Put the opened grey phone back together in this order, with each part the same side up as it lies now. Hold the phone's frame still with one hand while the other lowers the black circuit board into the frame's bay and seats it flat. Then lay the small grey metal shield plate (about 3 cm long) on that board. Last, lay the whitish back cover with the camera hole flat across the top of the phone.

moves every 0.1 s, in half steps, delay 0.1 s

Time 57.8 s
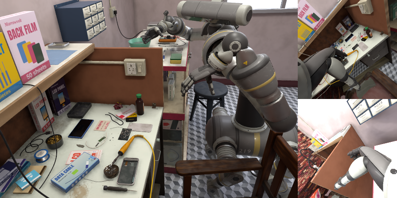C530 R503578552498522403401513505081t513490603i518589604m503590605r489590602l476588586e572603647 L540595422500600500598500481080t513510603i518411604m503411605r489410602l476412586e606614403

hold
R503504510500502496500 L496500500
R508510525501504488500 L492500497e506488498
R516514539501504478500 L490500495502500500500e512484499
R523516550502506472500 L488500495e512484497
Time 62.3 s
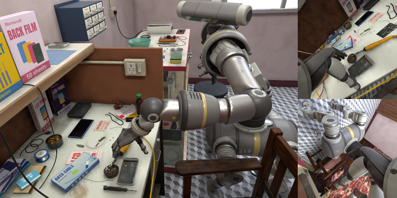C530 R589669580445531423581541458081t513490603i518589604m503590605r489590602l476588586e620575651 L478634390507600500599493485080t513510603i518411604m503411605r489410602l476412586e575592392

R469578394504516498500 L491522487500498504500
R469568388504518498500 L491520489500498504500
R469556384504520500500 L493518490500500504500
R468542380502522502500 L495518490500500504500e498492498
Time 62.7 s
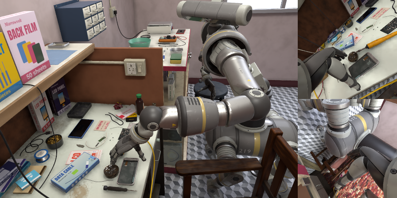C530 R582684556435532431575541449081t513490603i518589604m503590605r489590602l476588586e606603651 L476638387504600500599496486080t513510603i518411604m503411605r489410602l476412586e574592392

R462528375500524504500 L495516492500498504500e498494500
R456514373498528504500e470630438 L496514494
R450498373494532504500e489624423 L497512492500498502500
R448484376490534503500e500616412 L497510492
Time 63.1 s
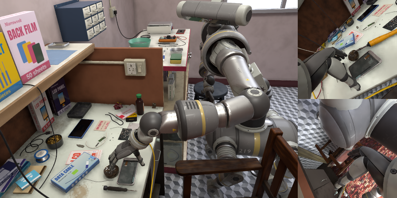C530 R572687528421529445562541433081t513490603i518589604m503590605r489590602l476588586e600632638 L475641386502600500599498487080t513510603i518411604m503411605r489410602l476412586e574591392

R441474386486536505500e504604406 L498512494500500502500
R432468398484536505500e510590400 L498510496500500502500
R428462407482534507500e512576399 L498506498
R427460415479532509500 L500502498
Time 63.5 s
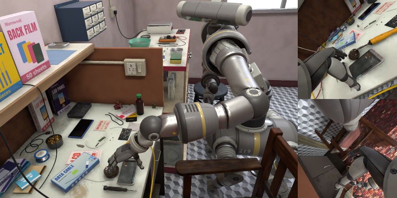C530 R557680506408520465540534415081t513490603i518589604m503590605r489590602l476588586e601652616 L475643384500600500599500487080t513510603i518411604m503411605r489410602l476412586e573591392

R425458421477530511500
R425454423475530510500 L500500500
R431452423475528508500
R441450424476526506500e515528383
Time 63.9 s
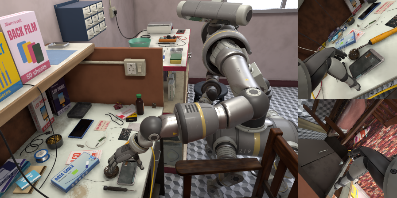C530 R540669489402509485517519403081t513490603i518589604m503590605r489590602l476588586e605663591 L475643384501600500599499487080t513510603i518411604m503411605r489410602l476412586e573591392

R456452429478524505500e517516389
R474454436480520503500
R489460447482516499500
R499468458486512497500
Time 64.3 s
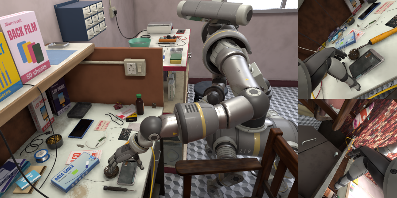C530 R534659476400506500501504400081t513490603i518589604m503590605r489590602l476588586e610665569 L475643384501600500599499487080t513510603i518411604m503411605r489410602l476412586e573591392

R502480474492506497500
R501492490
hold
hold
hold
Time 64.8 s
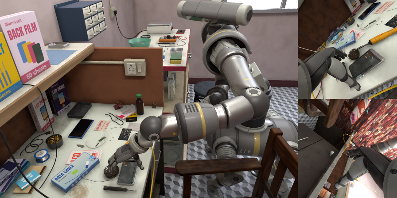C530 R534657472400507502498500400081t513490603i518589604m503590605r489590602l476588586e611664564 L475643384501600500599499487080t513510603i518411604m503411605r489410602l476412586e573591392

hold
Li501500500r500509501l500502501
Lm501500500r500536496l502520506
Li502500500m502500500r502554473l505545497
Lr502545457l506552473
Lr502521461l504534460
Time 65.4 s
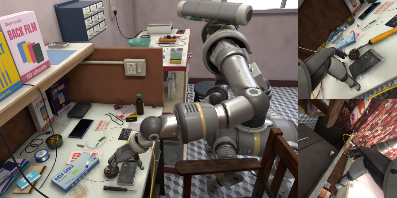C530 R534657472400507502498500400081t513490603i518589604m503590605r489590602l476588586e611664564 L475643384501600500599499487080t513510603i519411604m505411605r490457588l479445589e573591392

hold
Ll500500488
Lr500500498l501500498
Rm500498500 Lr500500498l501500498
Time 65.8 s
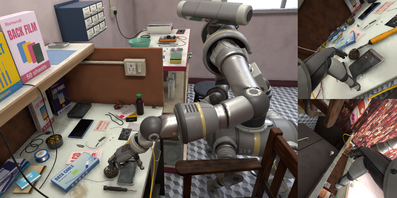C530 R534657472400507502498500400081t513490603i518589604m503590605r489590602l476588586e611664564 L475643384501600500599499487080t513511603i520411604m505411605r491467558l482468553e573591392

Ri498500500m500484499r500491501l500498501
Ri497500500m500463488r500464495l502480506
Ri496500500m501453468r502446473l505455497 Lr500500499l500500499
Ri497500500m502464463r502456456l506448473
Rm501484472l504466460
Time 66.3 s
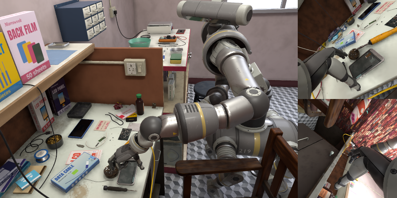C530 R534657472400507502498500400065t513490603i514589604m504545585r490543588l479555589e611664564 L475643384501600500599499487080t513511603i520411604m505411605r492467556l482468550e573591392

Ri499500500m501496488
Rm500499494l500500487
Ri500499500r500501495l500501496 Li500501501
Rt500503501i500496501m500500497 L501504510500500502500t500496501i500506501m500504500
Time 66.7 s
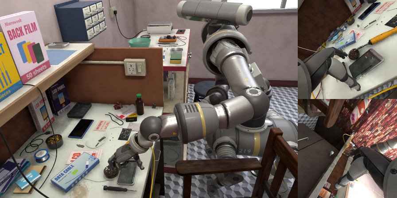C530 R534657472400507502498500400061t513489603i513589604m505537564r491533559l482532552e611664564 L475643384501600500599499487080t513511603i520411604m505411605r492467556l482468550e573591392

Rt500505501 L500510524t500495501i500507501m500505500
Rt500504501i500497501 L502514532t500496501i500504500m500505500
Ri500496501 L500516534t500496500i500499499m500505500
Rt500501500i500499500 L500516534t500497500i500497498
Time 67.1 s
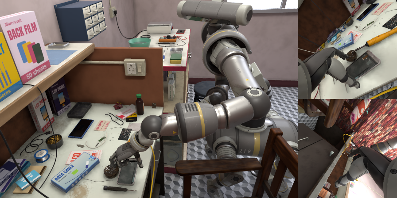C530 R534657472400507502498500400054t513494604i513585605m505537562r491534555l482533551e611664564 L475645390500600500599500487075t513506604i519421607m505416605r492467556l482468550e575592392

L502516536502500502500i500497498
L502516536i501497498
L502518532i501497498
L500520524t500497501i501493498m500501500r500499499l500499500
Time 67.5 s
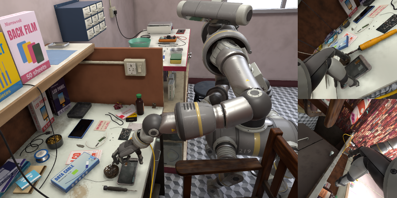C530 R534657472400507502498500400053t513495604i513584605m505537562r491534555l482533551e611664564 L475649397499600500599501488071t513503604i520421607m505418605r492467556l482468550e575592392

L499522514t500492501i500495499m500504500r500499498l500499499
L500522506t499500500i500495498m500499500r500499500l500499500
L500522502i500499499m500499500
L500518500t500505499i500500499r500500501
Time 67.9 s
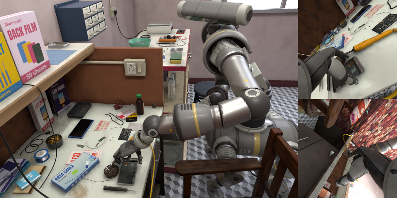C530 R534657472400507502498500400053t513495604i513584605m505537562r491534555l482533551e611664564 L475654400499600500599501487068t513499605i520418606m505420605r492466555l482467550e574592392

L500514500i500499499l500501500
L500508500i500497498
Li500497498
Li500498498
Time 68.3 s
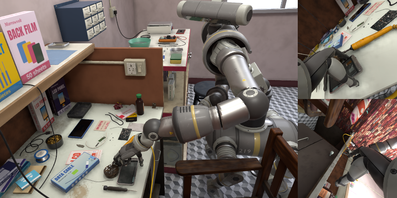C530 R534657472400507502498500400053t513495604i513584605m505537562r491534555l482533551e611664564 L475656400498600501599502487071t513503604i519421607m505419605r492466556l482467550e573591392

Li501497497
Lt500498500i501495498
Lt500495500i501496499m500504500
Lt500493500i500501500m500505500
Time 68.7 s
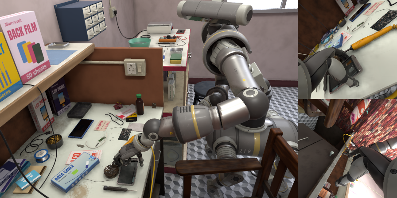C530 R534657472400507502498500400053t513495604i513584605m505537562r491534555l482533551e611664564 L475656400498600500599502487072t513503604i520417605m505419605r492466556l482468550e573591392

L502502500t500493500i500507500
Lt500493500m500505500
L500502500i500506500m500505500
Li500502500m500501500
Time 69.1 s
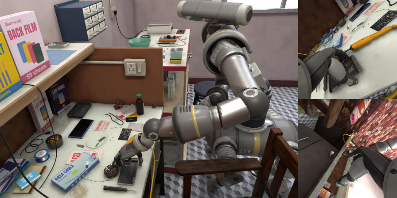C530 R534657472400507502498500400053t513495604i513584605m505537562r491534555l482533551e611664564 L475656400499600500599501487061t513497604i520422605m505424605r492466556l482468550e573591392

L506502498t500492500i500503500m500503500r500500499l501499499
L514500497t501488500i500504500m500504500r500500497l501500498
L520500497i499505501m500505500
L522500497t500489501i499507501m500507500l501500498
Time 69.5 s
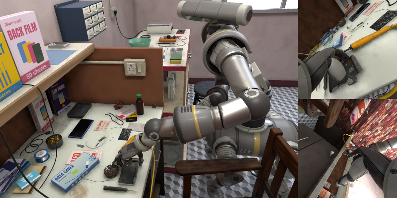C530 R534657472400507502498500400053t513495604i513584605m505537562r491534555l482533551e611664564 L477656400499600500599501488058t513495604i520424605m505424605r492466554l482467549e576593392

L516500497t500490500r500500498l501500498
L508500499r500500498
Lt500489500r500500498l500500498
hold
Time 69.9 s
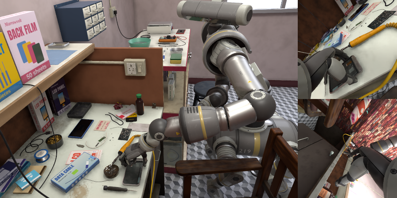C530 R534657472400507502498500400053t513495604i513584605m505537562r491534555l482533551e611664564 L480656400499600500599501487058t512495604i520425606m505425605r492466551l483467546e579593392

Li500505500r500500498
Lt500495500i500502500m500503500r500500499
Lt500500499i500499500m500499500r500500501l500500501
Lt500501500
Li500499500m500499500
Lt500501500i500499500m500499500
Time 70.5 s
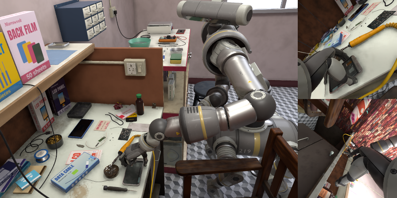C530 R534657472400507502498500400053t513495604i513584605m505537562r491534555l482533551e611664564 L480656400499600500599501487062t512497604i520423606m505423605r492466552l482467546e579593392

Lt500501500i500498500m500498500
Lt500506500i500495500m500495500
Lt500507500i500494500m500494500r500500502l500500501
Li500496500l500500502
Li500499500m500498500r500500503l500500502
hold
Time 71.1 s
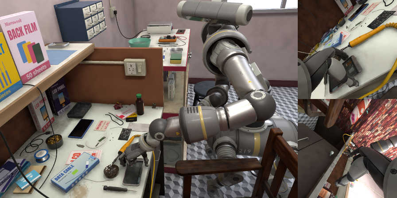C530 R534657472400507502498500400053t513495604i513584605m505537562r491534555l482533551e611664564 L480656400499600501599501487074t512504604i520417606m505417605r492466554l482467548e579593392

Ll500500501
Lr500500501l500500501
Ll500500501
L500498496
L499496490
L497496484
L497498480
